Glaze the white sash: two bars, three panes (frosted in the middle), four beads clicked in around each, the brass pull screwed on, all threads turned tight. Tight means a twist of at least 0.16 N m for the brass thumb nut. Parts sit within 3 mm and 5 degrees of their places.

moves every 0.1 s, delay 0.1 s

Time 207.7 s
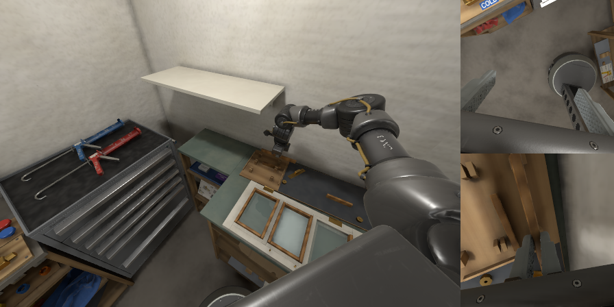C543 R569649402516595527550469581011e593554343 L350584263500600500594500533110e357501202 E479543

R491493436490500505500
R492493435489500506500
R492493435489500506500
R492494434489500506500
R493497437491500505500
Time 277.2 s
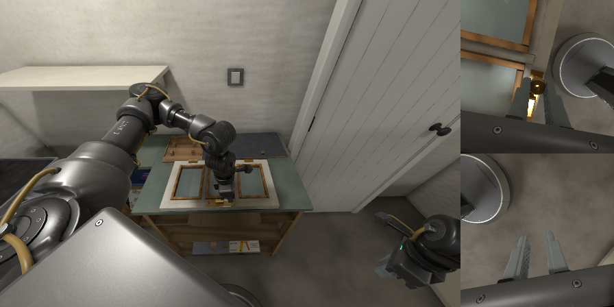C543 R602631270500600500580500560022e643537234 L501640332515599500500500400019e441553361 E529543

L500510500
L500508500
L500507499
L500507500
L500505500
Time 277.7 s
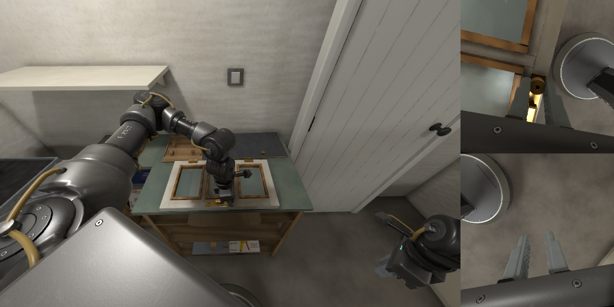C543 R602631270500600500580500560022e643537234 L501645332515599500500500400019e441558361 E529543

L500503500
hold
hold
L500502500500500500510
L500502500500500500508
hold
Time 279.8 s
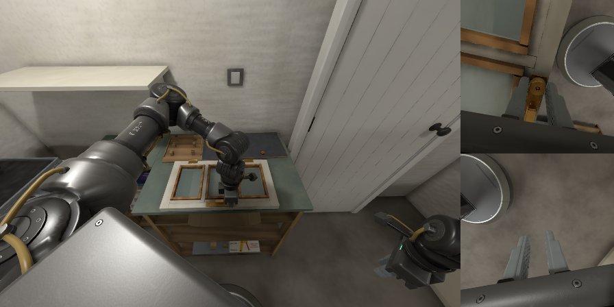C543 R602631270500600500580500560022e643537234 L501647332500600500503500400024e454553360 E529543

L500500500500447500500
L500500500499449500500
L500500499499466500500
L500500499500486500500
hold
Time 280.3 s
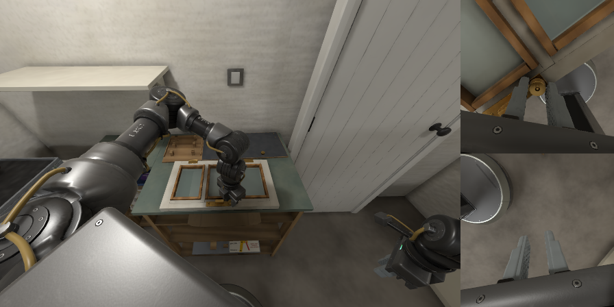C543 R602631270500600500580500560022e643537234 L501647332500600500567500426024e453555360 E529543

L500500500
hold
L500499500500500500491
hold
hold
hold
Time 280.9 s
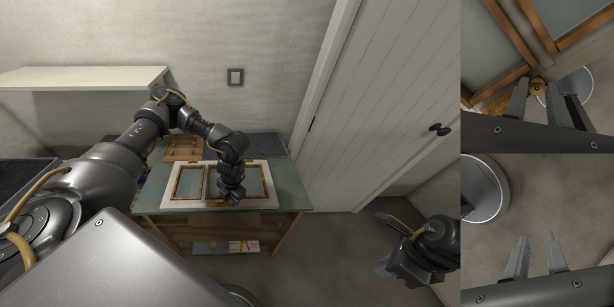C543 R602631270500600500580500560022e643537234 L501647332500600500568500427020e453555360 E529543

L500500500
L500500500500500500494
L500500500500513500500e500496501
L500500500500537500500
L500500500500556500500
L500500500500564500500e502495500
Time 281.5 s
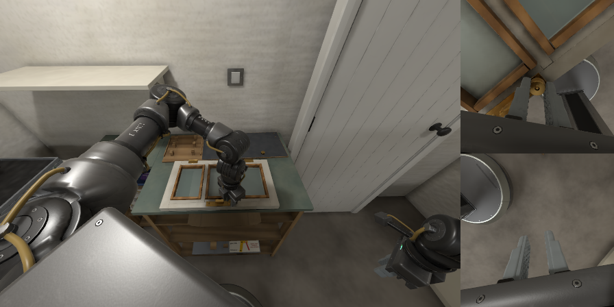C543 R602631270500600500580500560022e643537234 L501647332500600500552500415020e454553360 E529543

L500500500500564500500
L500500500500565500500
L500500500500564500500
L500500500500565500500e501496500
L500500500500565500500
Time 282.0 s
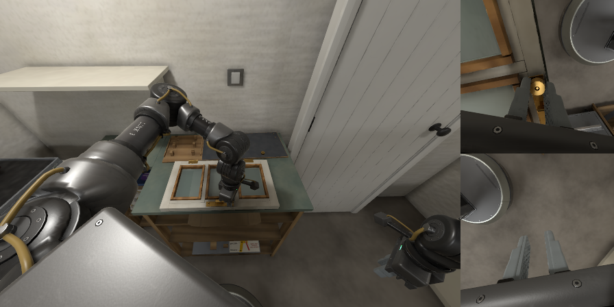C543 R602632270500600500580500560022e643537234 L501647332500600500448500415020e454553360 E529543

L500500500500565500500e502493500
L500500500500565500500
L500500500500565500500
L500500501500565500500
L500500500500565500500e501495500
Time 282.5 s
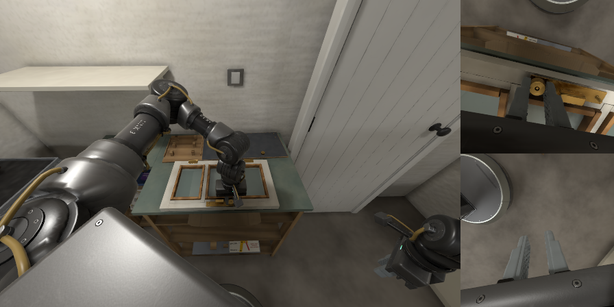C543 R602631270500600500580500560022e643537234 L501647332500600500400500509020e455550360 E529543

L500500500500565500500
L500500500500565500500
L500500500500565500500e501496500
L500500500500565500500
L500500500500565500500
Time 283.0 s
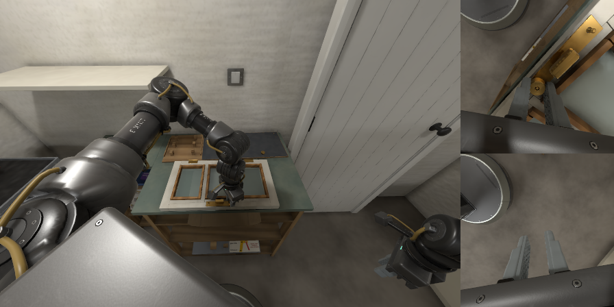C543 R602631270500600500580500560022e643537234 L501647332500600500474500597020e456548360 E529543

L500500500500565500500e500495500
L500500500500564500500
L500500500500565500500
L500500500500565500500e503496499
L500500500500565500500
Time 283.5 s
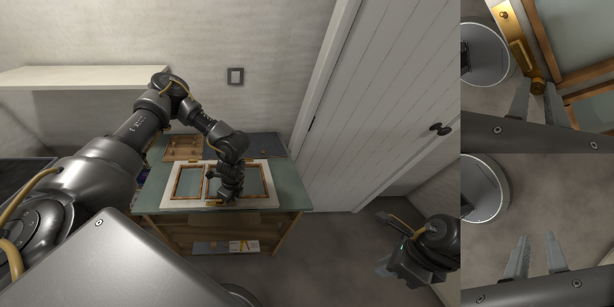C543 R602631270500600500580500560022e643537233 L501646332500600500567500574020e457546359 E529543

L500500500500565500500
L500500500500565500500e503494499
L500500500500552500500
L500500500500529500500
hold
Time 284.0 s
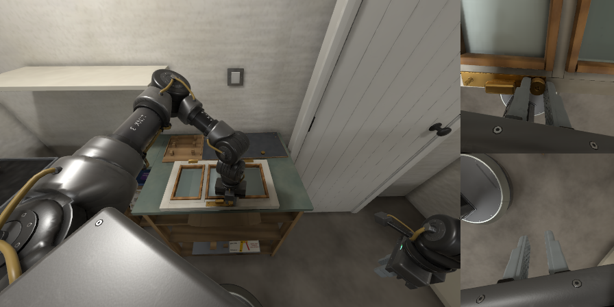C543 R602631270500600500580500560022e643537234 L501647332500600500597500478020e458544359 E529543

hold
hold
L500500500500500500510
L500500500500500500506
hold
hold
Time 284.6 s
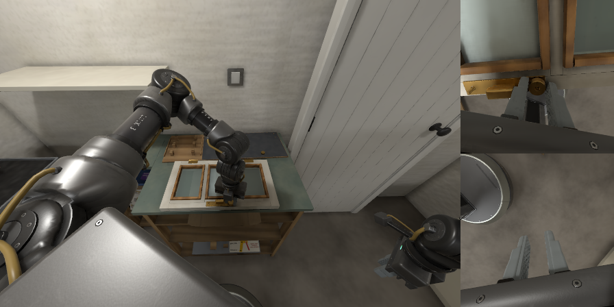C543 R602631270500600500580500560022e643537234 L501647332500600500595500470029e458544359 E529543

hold
hold
L500500500500487500500
L500500500500463500500
L500500500500444500500
L499500500500436500500e499504500
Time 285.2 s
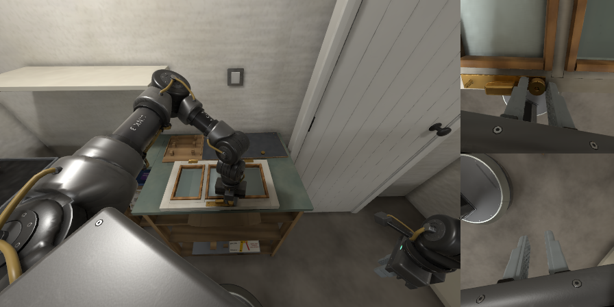C543 R602631270500600500580500560022e643537234 L501647332500600500599500490026e457545359 E529543

L500499500500435500500
L500499500500435500500
L500500500500436500500e497504501
L499500500500435500500
L500500500500435500500
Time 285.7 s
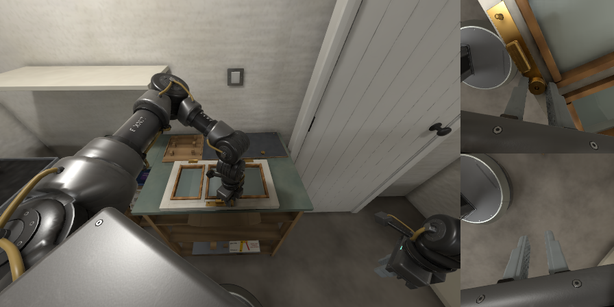C543 R602631270500600500580500560022e643537234 L501647332500600500554500584026e456546359 E529543

L500500500500435500500e500503500
L500500500500435500500
L500500500500436500500
L500500499500436500500e500502500
L500500500500435500500
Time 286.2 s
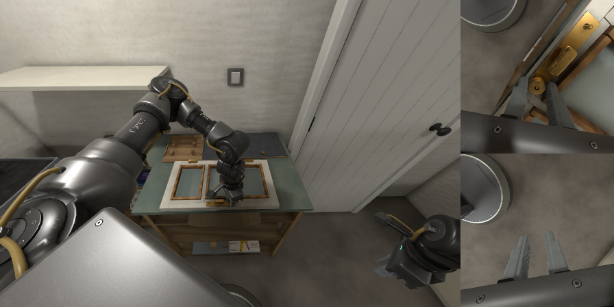C543 R602631270500600500580500560022e643537234 L501647332500600500440500580026e455549360 E529543

L500500500500435500500
L500500500500435500500
L500500500500436500500e499504500
L500500500500436500500
L499500499500435500500
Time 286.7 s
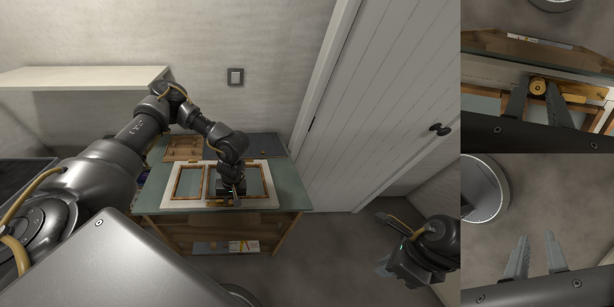C543 R602631270500600500580500560022e643537234 L501647332500600500400500493026e455550360 E529543

L500499499500435500500e500501500
L500500500500435500500
L500500500500436500500
L499500500500435500500
Re500499500 L499500500500434500500e499503500
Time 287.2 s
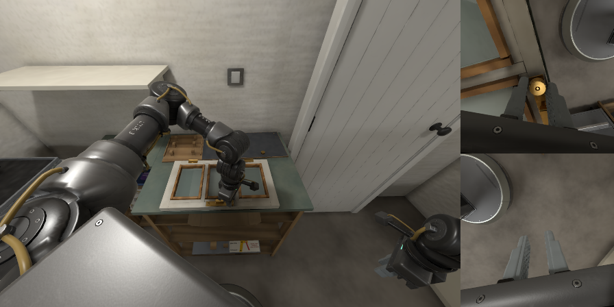C543 R602631270500600500580500560022e643537233 L501647332500600500472500404026e454552360 E529543

L500500500500435500500
L500500500499436500500
L500500500499449500500
L500500500500472500500
hold
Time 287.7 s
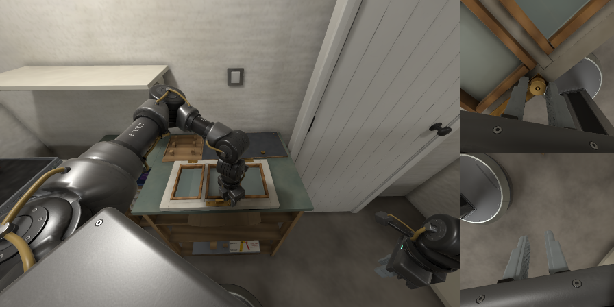C543 R602631270500600500580500560022e643536234 L501647332500600500562500422026e453554360 E529543

hold
L500500499500500500500
hold
hold
L500500500500500500490
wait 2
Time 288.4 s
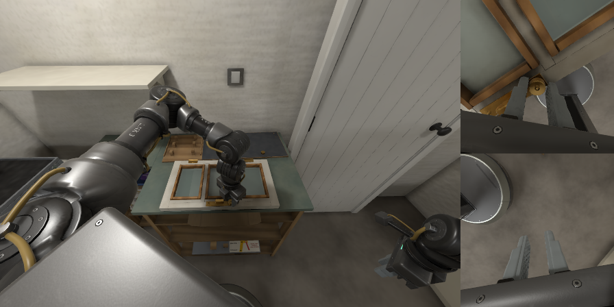C543 R602631270500600500580500560022e643536233 L501647332500600500568500427026e453554360 E529543

hold
L500499500500504500500
L500499500500525500500e502494500
L500499500500548500492
L500499500500562500500
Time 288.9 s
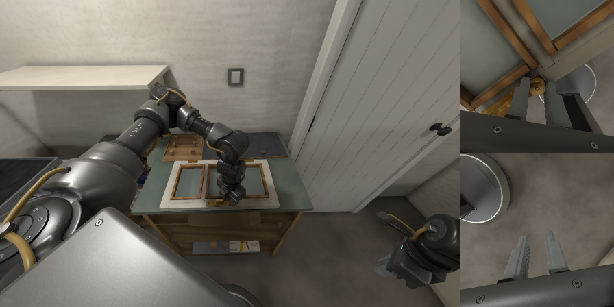C543 R602631270500600500580500560022e643537233 L501647332500600500559500419021e454554360 E529543

L500499500500565500500
L500499500500565500500e501495500
L500499500500564500500
L500499500500565500500
L500499500500564500500e501495500
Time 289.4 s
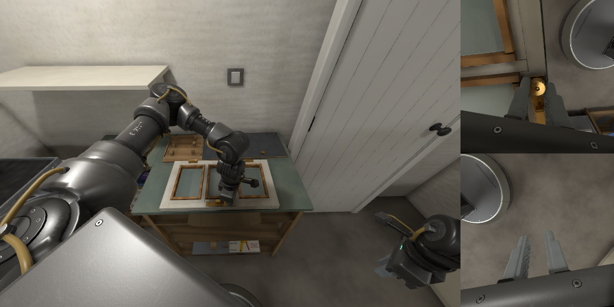C543 R602631270500600500580500560022e643537234 L501647332500600500456500410020e454552360 E529543

L500499501500566500500
L500499501500565500500
L500499501500565500500e503494499
L500499501500565500500
L500499501501565500500
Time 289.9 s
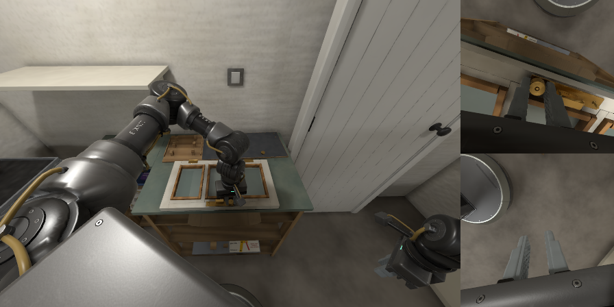C543 R602631270500600500580500560022e643537234 L501647332500600500400500510020e455550360 E529543

L500499501501565500500
L500499501500565500500e503494499
L500499501500565500500
L500499500500565500500
L500499500500565499500
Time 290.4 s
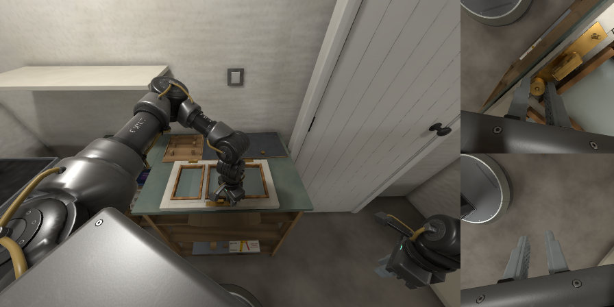C543 R602631270500600500580500560022e643537234 L501647332500600500455500589020e456548360 E529543

L500499500500565499500e502493499
L500499500500565500500
L500499500500564500500
L500499500500564500500
L500499500500565500500
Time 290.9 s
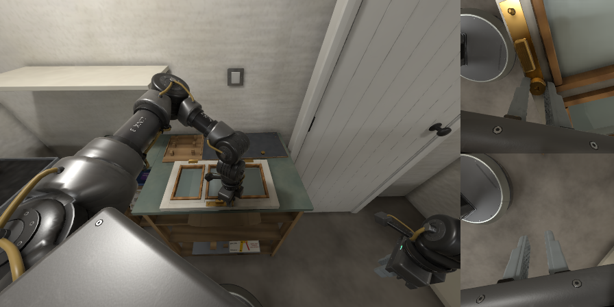C543 R602631270500600500580500560022e643537234 L501647332500600500559500581020e457546359 E529543

L500499500500566500500e503494499
L500499500500565500500
L500499500500561500500
L500499500500540500500
L500499500500517500500
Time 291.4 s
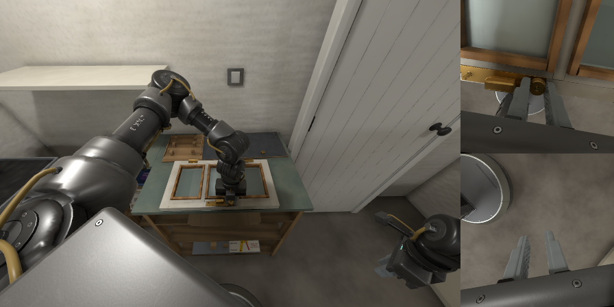C543 R602631270500600500580500560022e643536234 L501647332500600500599500484020e457544359 E529543

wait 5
L500498500
hold
hold
L500498500500500500510
L500498500500500500505
hold
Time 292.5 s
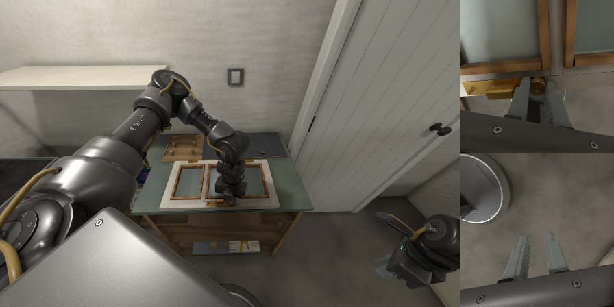C543 R602631270500600500580500560022e643536233 L501647332500600500595500469025e458544359 E529543

hold
L499500500500487500500e500497500
L499500500500463500500
L500500500500444500500
L500500499500437500500
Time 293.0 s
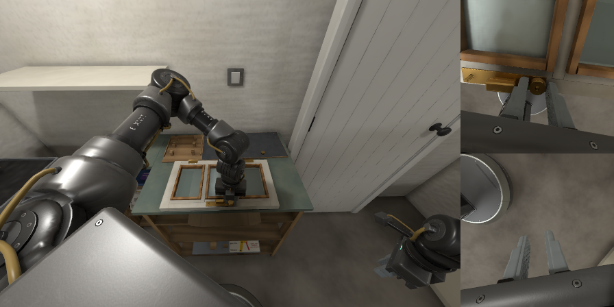C543 R602631270500600500580500560022e643537234 L501647332500600500600500500025e458544359 E529543

L500500500500435500500e497503501
L500500500500435500500
L500500500500435500500
L500500500500435500500
L500500500500436500500e499504500
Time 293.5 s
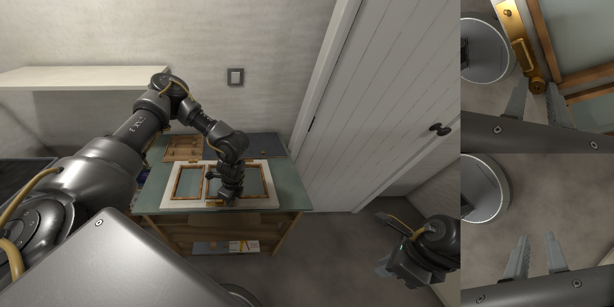C543 R602631270500600500580500560022e643537234 L501647332500600500545500589025e456546359 E529543

L500500500500436500500
L500499500500435500500
L500499500500434500500e499503500
L500500500500435500500
L500500500500436500500
